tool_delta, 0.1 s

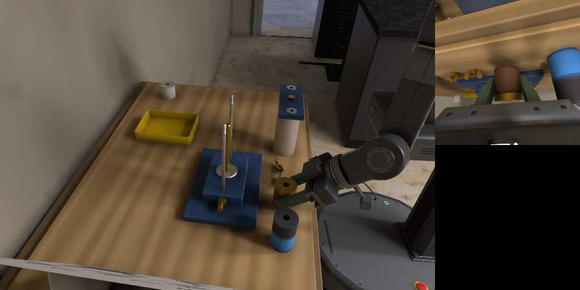R 148 555 520, -70 68 22, -30 0 -95, 47. Base. Camera 1408, 0 62 78, 100 0 0

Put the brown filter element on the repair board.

R510500509500500500491 B500500500
